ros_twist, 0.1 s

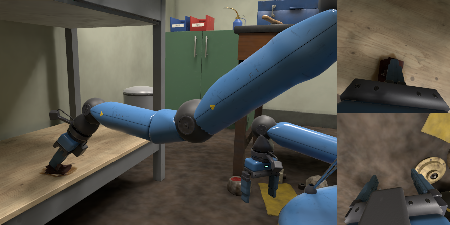R 432 89 157, 0 0 -100, 0 -100 0, 94. L 646 691 267, 37 53 -76, 82 -57 0, 0. Camera -259 666 590, 92 -35 -19, -36 -93 1

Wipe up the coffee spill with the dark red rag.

right_twist: {linear: {x: 0.000, y: 0.000, z: 0.000}, angular: {x: 0.00, y: 0.00, z: 0.00}}
right_gripper: {position: 0.094}
left_twist: {linear: {x: -0.005, y: -0.028, z: 0.021}, angular: {x: 0.01, y: 0.00, z: -0.04}}
left_gripper: {position: 0.002}
